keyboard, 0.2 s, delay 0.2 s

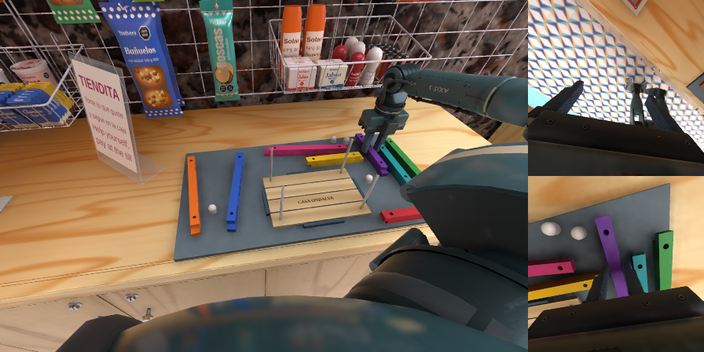R 324 433 545, 0 100 1, 99 0 16, 28. L -566 139 11, 0 100 0, 83 0 56, 110. Base. Head -34 46. Camera 476, 0 71 70, 100 0 0

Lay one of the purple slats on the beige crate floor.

R> x28
